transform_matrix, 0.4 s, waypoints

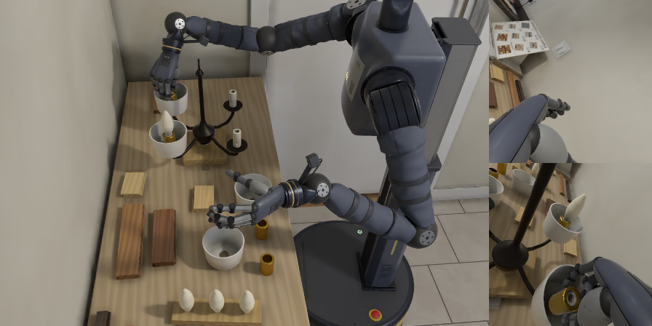R 651 -148 995, 0 0 -100, 34 94 0, 21, tips 4 22 125, 26 71 126, 7 45 69, -10 41 63, -21 41 57. L 452 387 1129, 96 -25 13, -25 -97 -1, 96, tips 15 12 123, 21 -106 124, 4 -106 125, -13 -107 122, -28 -104 102. Base. Camera 390 1093 1894, 2 -72 -69, -100 -3 0
right matrix: -0.940 0.341 0.002 0.651 0.341 0.940 0.001 -0.148 -0.001 0.001 -1.000 0.995; gripper: 0.021; thumb: 0.004 0.022 0.125; index: 0.026 0.071 0.126; middle: 0.007 0.045 0.069; ring: -0.010 0.041 0.063; little: -0.021 0.041 0.057
left matrix: -0.127 -0.249 0.960 0.452 0.024 -0.969 -0.248 0.387 0.992 -0.008 0.130 1.129; gripper: 0.096; thumb: 0.015 0.012 0.123; index: 0.021 -0.106 0.124; middle: 0.004 -0.106 0.125; ring: -0.013 -0.107 0.122; little: -0.028 -0.104 0.102
base: 0.000 0.000 0.000

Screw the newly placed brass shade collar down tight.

right matrix: -0.940 0.342 0.002 0.651 0.342 0.940 0.000 -0.148 -0.002 0.001 -1.000 0.995; gripper: 0.000; thumb: 0.008 0.045 0.123; index: 0.026 0.049 0.121; middle: 0.007 0.045 0.068; ring: -0.010 0.041 0.062
left matrix: -0.128 -0.249 0.960 0.452 0.024 -0.969 -0.248 0.387 0.992 -0.008 0.130 1.129
